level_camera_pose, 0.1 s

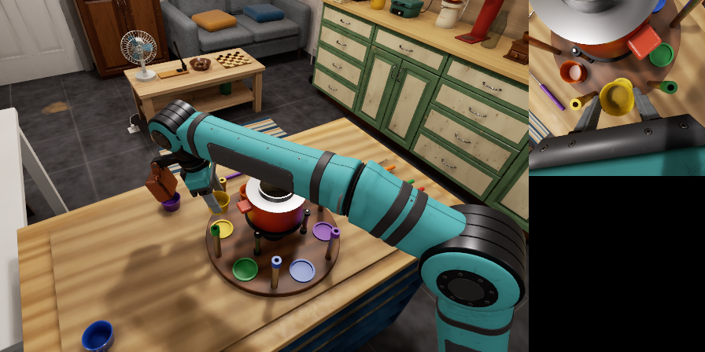R -98 582 541, 31 95 1, 2 0 -100, 55. Camera 726, 2 68 73, 100 -3 0
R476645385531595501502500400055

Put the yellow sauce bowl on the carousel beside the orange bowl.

R476658383533594502507500400045
